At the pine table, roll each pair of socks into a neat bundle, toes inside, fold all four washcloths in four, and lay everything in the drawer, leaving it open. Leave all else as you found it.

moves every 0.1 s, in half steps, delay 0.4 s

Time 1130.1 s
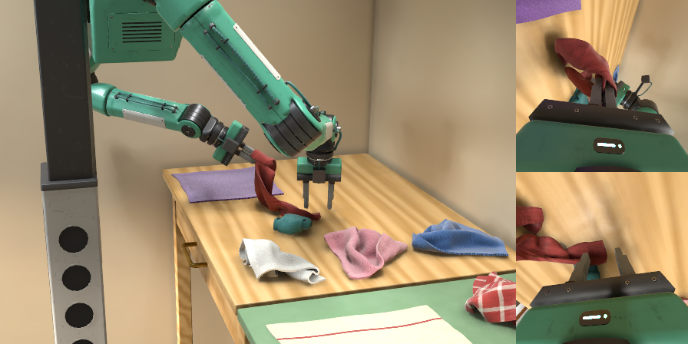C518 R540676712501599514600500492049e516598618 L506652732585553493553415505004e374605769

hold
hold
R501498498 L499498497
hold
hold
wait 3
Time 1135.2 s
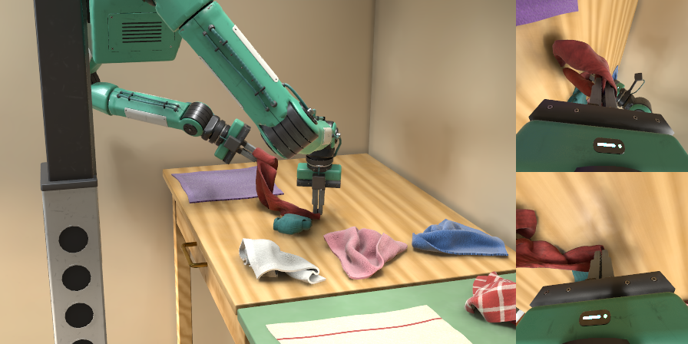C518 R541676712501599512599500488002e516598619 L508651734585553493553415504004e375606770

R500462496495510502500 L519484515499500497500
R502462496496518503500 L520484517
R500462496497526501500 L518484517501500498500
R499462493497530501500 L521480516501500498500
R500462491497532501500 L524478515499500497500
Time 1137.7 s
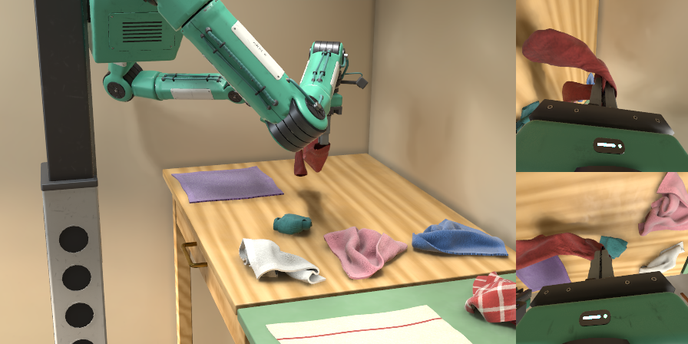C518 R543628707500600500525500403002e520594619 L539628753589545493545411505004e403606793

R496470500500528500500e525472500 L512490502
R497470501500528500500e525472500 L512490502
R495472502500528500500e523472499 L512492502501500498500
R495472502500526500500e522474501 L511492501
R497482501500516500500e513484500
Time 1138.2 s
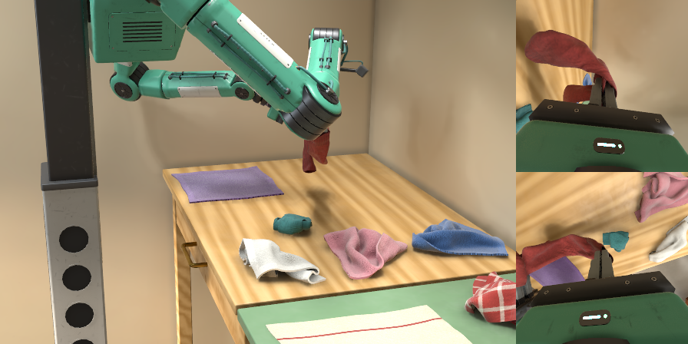C518 R542620707500600500499500400002e526588618 L544626754590543492544410505004e408606794

R499494497500506500500e504494500 L501496498
hold
hold
hold
R498498499
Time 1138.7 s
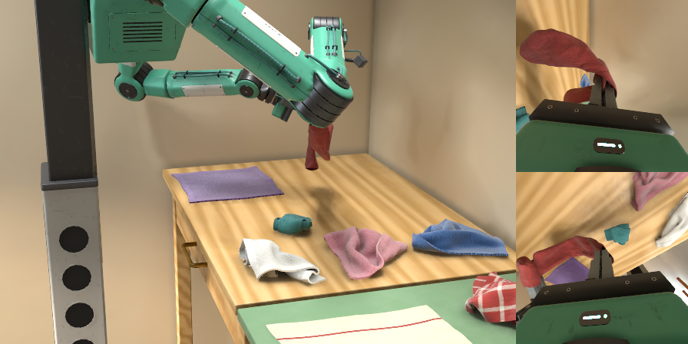C518 R541614708499600500478500402002e532581618 L546624755590543493543410505004e411606795

R497498496503500499500
R498498490507502499500e501496480
R498498483512504499500e502492462
R497496480514504499500e501490455
R496498478514502499500e498492453
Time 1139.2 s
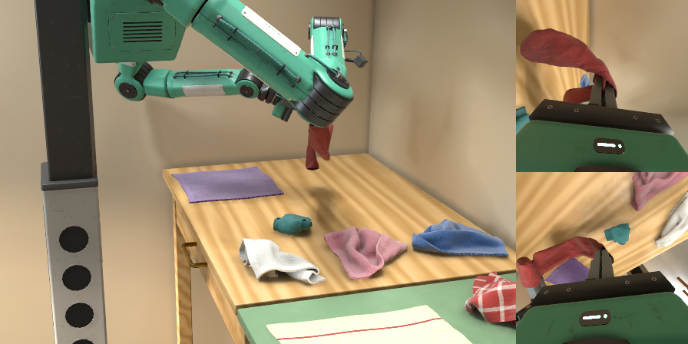C518 R541614708500600501478501402002e532581617 L547624755590543493543410505004e411606795

R496498478514502499500
R495498479514502499500
R494498481514502499500
R496498482513502498500
R498498487
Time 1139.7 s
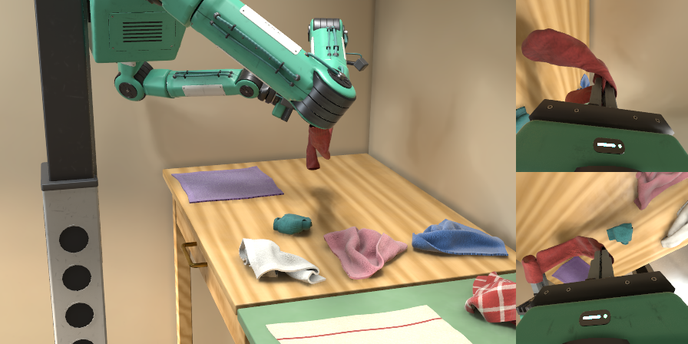C518 R541614703501599513476513404002e531580605 L547624755590543493543410505004e411606795

hold
hold
hold
hold
hold
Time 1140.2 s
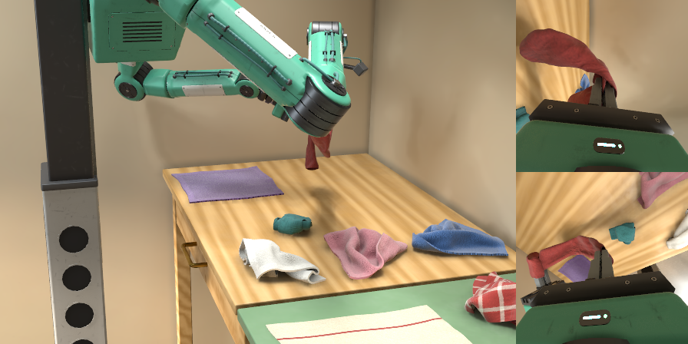C518 R540614699502598521475521405002e528581598 L546624754590543493543410505004e411606795

hold
R498496492
R497496489
R498496487
R498496487
R498496487
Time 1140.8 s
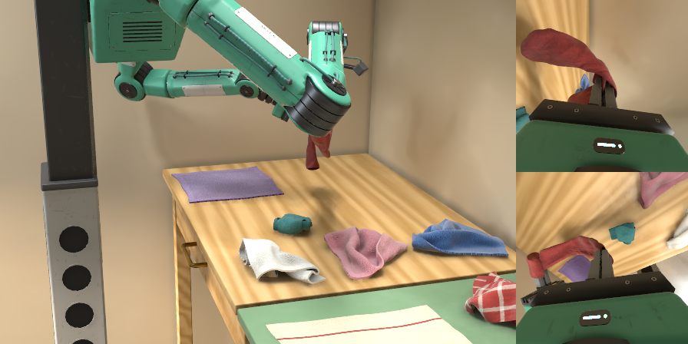C518 R541614700502598521475521405002e528581598 L547624755590543493543410505004e411606795

R496498486
R496498486
R496496491
hold
hold
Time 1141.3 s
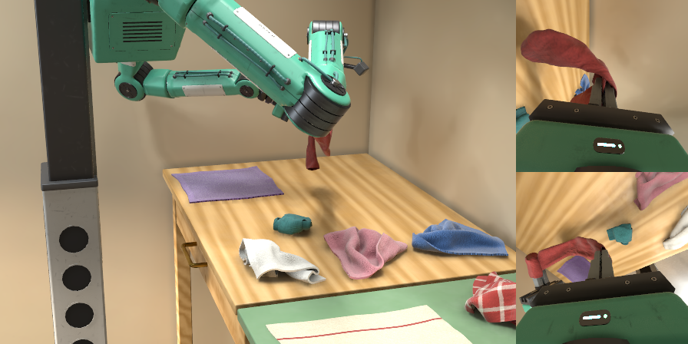C518 R540613696502598521475521405002e527580595 L547624755590543493543410505004e411606795

R498500499
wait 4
R496500498
hold
hold
hold
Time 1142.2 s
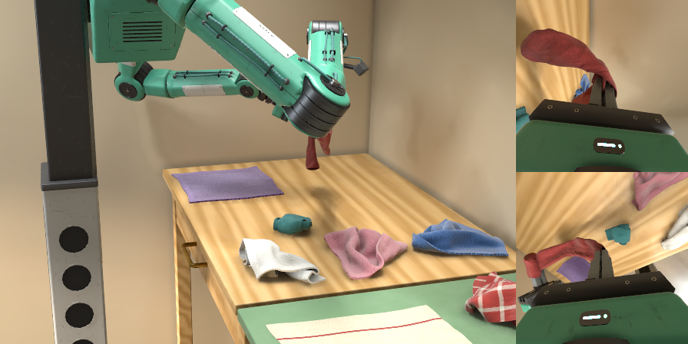C518 R540613695502598521475521405002e527580594 L547624755590543493543410505004e411606795

L498498499501500498510
L498498499501500498507
hold
hold
hold
hold
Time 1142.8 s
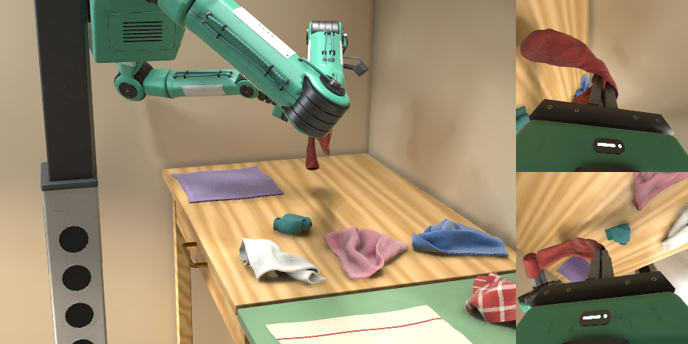C518 R540613695502598521475520405002e527580593 L547624755590542493543410505014e411606795

hold
hold
R498492487497504501500
R498488478495506502500
R498486474495506502500
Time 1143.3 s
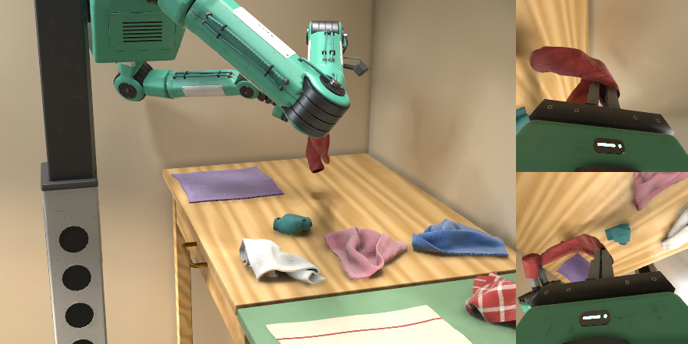C518 R540613695502598521475520405002e527580593 L547624755590542493543410505011e411606794

R498486474495506502500
R497486476493506501500
R497486476492506502500
R497486476492506502500
R497486476495504502500
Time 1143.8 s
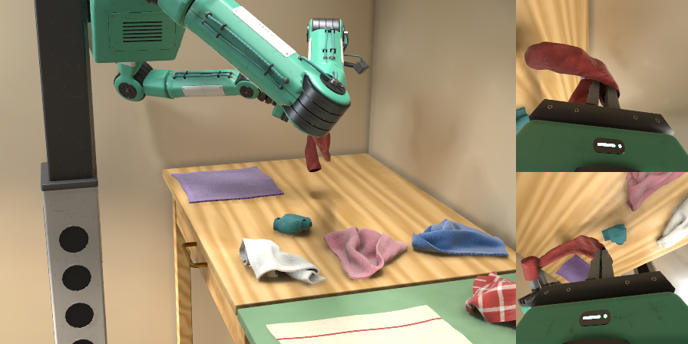C518 R540611691502598517471517406002e527579591 L547624755590542493543410505011e411606794

R497490485496502500500
R497496494497502501500
hold
hold
hold
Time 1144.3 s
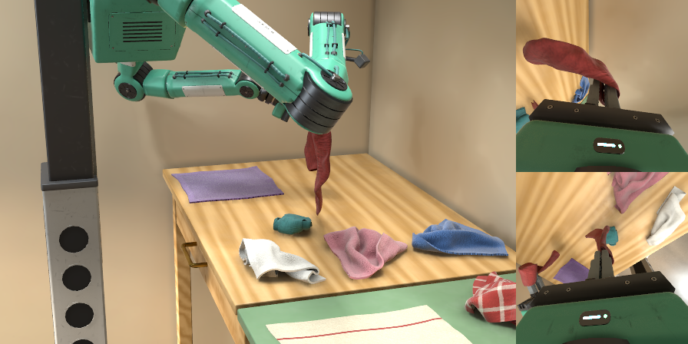C518 R540608684501599511466511406002e528577589 L547624755590542493543410505011e411606794

hold
hold
hold
hold
hold
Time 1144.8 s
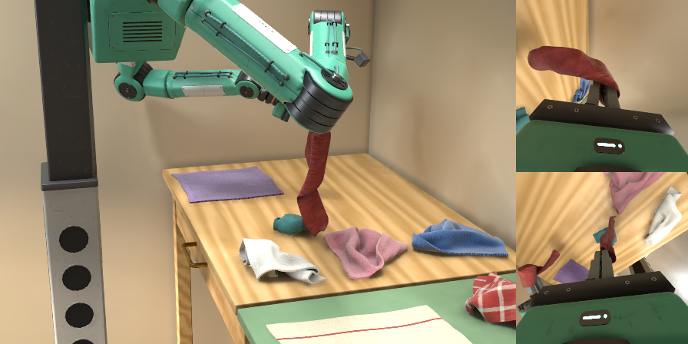C518 R540608684500599510466510407002e528577589 L547624755590542493543410505011e411606794

hold
hold
hold
hold
hold
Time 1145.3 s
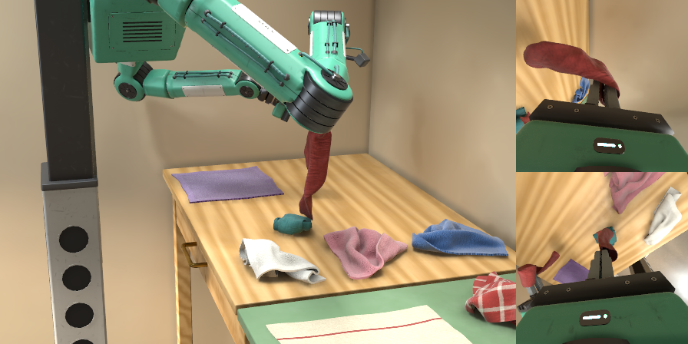C518 R540608684500599510466510407002e528577589 L547624755590542493543410505011e411606794

hold
hold
hold
hold
hold
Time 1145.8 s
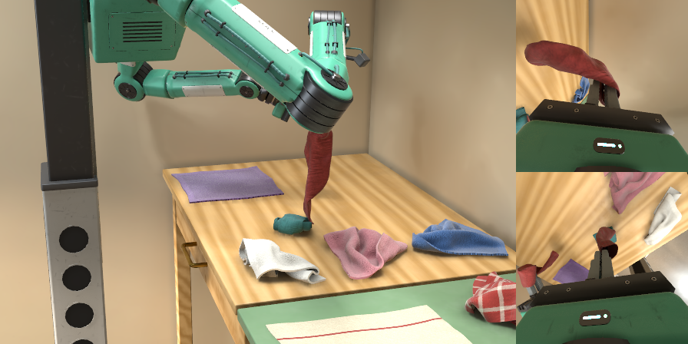C518 R540608684500599510466510407002e528577589 L547624755590542493543410505011e411606794

hold
hold
hold
hold
hold
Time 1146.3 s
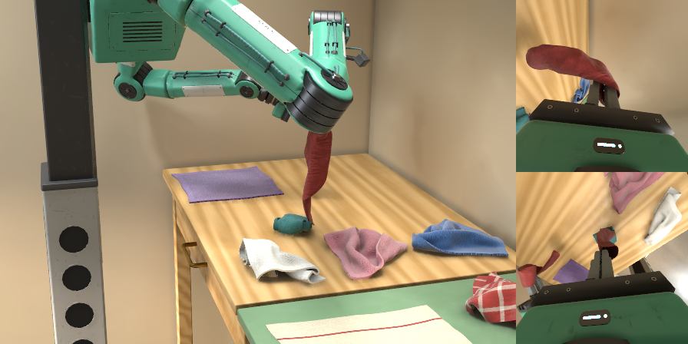C518 R540608684500599510466510407002e528577589 L547624755590542493543410505011e411606794

hold
hold
hold
hold
hold
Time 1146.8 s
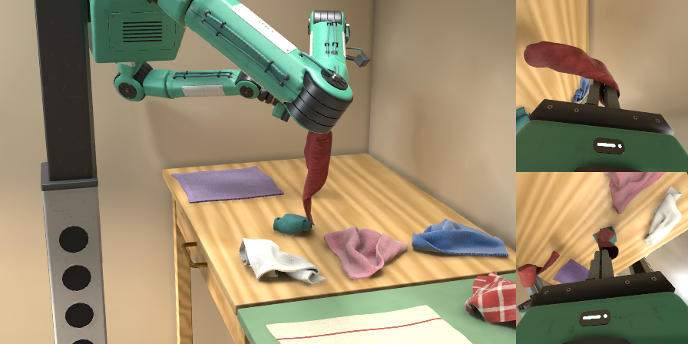C518 R540608684500599510466510407002e528577589 L547624755590542493543410505011e411606794

hold
hold
hold
hold
hold
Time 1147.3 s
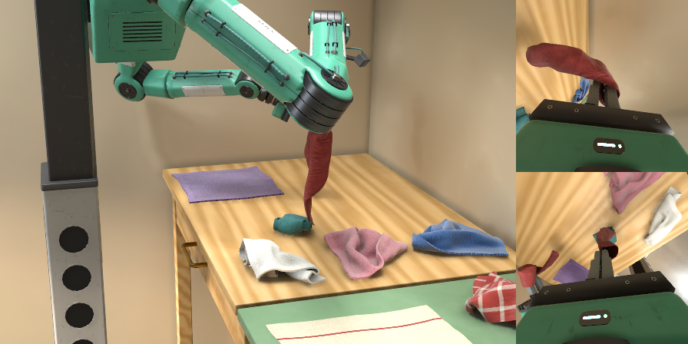C518 R540608684500599510466510407002e528577589 L547624755590542493543410505011e411606794

hold
hold
hold
hold
hold
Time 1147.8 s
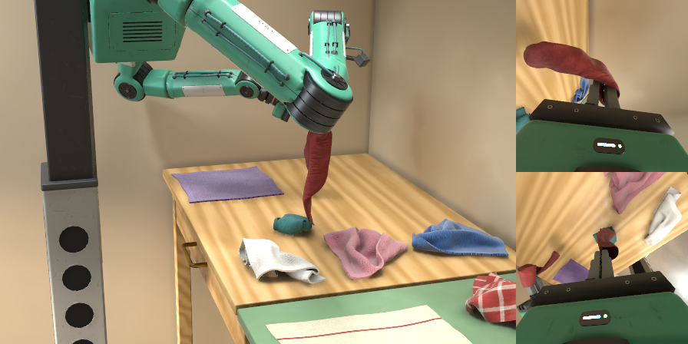C518 R540608684500599510466510407002e528577589 L547624755590542493543410505011e411606794

hold
hold
hold
hold
hold
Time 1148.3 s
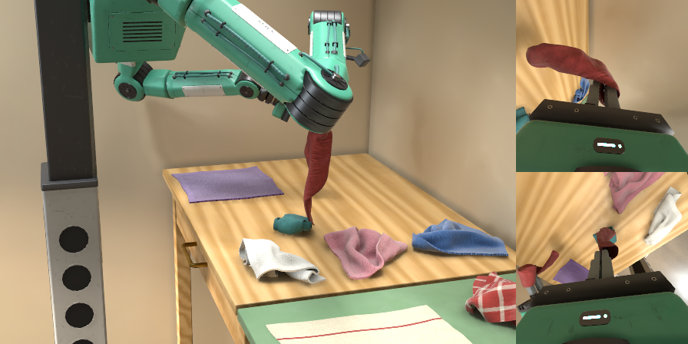C518 R540608684500599510466510407002e528577589 L547624755590542493543410505011e411606794

hold
hold
L498498499500500500496
hold
L498498499500500500497
hold
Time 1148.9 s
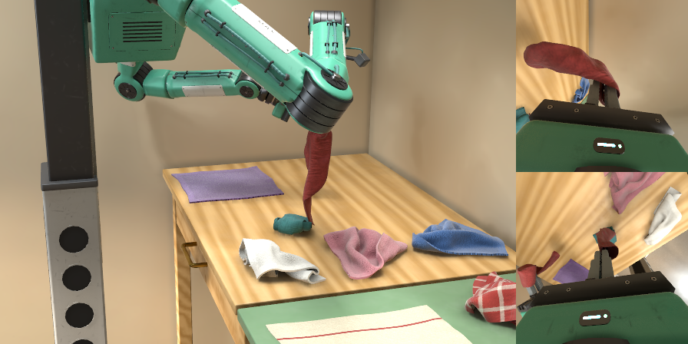C518 R540608684500599510466510407002e528577589 L547624755590542493543410505011e411606794

L498498499500500500497
hold
hold
hold
R505490516500510500500e513494518 L504498518495494497500
